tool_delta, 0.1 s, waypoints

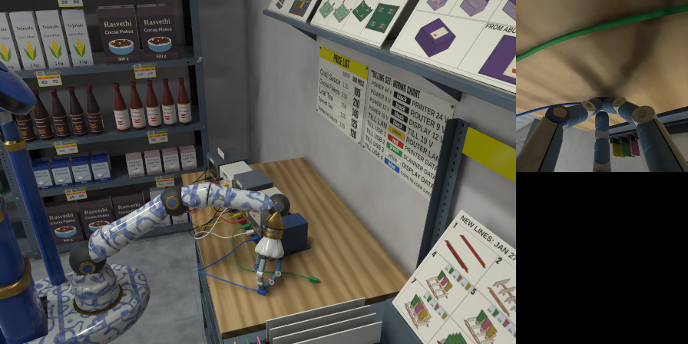R 2 910 984, -20 88 -43, 60 -23 -77, 5, tips 0 -8 147, 7 5 147, -12 7 147. Base. Camera 1790, -1 46 89, 100 2 0

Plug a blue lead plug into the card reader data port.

R498502505500500500499t500501500i500500500m500500500 B500500500
